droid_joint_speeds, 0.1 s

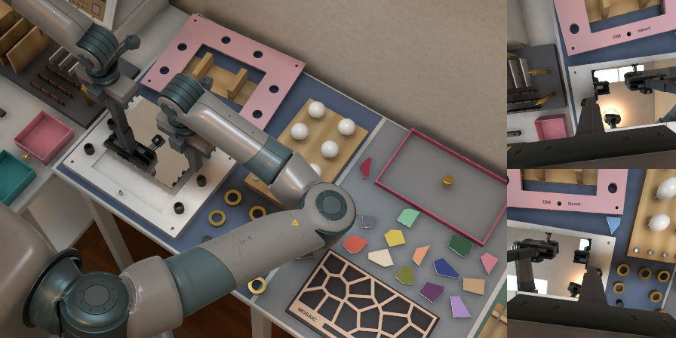R joints 74 32 -74 122 81 -104 90, 493 -119 847, 1 -1 -100, -6 -100 1, 0. L joints 113 23 -124 118 98 -60 84, 507 95 847, 1 2 -100, -6 -100 -2, 0. Torso joints 620. Base. Camera -73 -628 2226, 40 25 -88, 51 -86 -2

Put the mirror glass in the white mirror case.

[-0.10, 0.01, -0.06, 0.24, -0.08, 0.01, 0.22, 1.00, -0.05, -0.01, -0.04, 0.23, -0.22, 0.05, 0.28, 1.00, 0.000, 0.000, 0.000, 0.00]
